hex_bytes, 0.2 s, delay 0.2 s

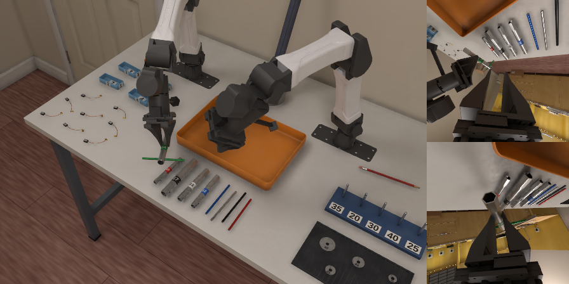R -136 874 823, 4 80 -60, 99 -10 -6, 17. L 24 792 737, -61 78 11, 14 24 -96, 28. Camera 958, 0 73 69, 100 0 0

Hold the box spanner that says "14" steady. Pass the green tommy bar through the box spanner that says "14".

83972F7EF8F082B944E6B8228077DB80B7FE800A13
